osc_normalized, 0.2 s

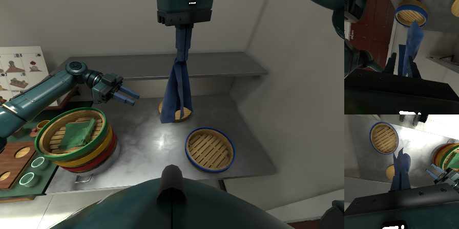R 458 -28 477, 0 0 -100, -48 88 0, 2. L 476 141 314, -25 -90 -37, 96 -27 0, 29. Base. Head 0 46. Camera 110 0 609, 70 0 -72, 0 -100 0

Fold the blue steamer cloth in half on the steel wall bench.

[0.000, 0.000, 0.000, 0.000, 0.000, 0.000, 0.98, 0.000, 0.000, 0.000, 0.000, 0.000, 0.000, 0.48, 0.000, 0.000, 0.000, 0.000, 0.000]
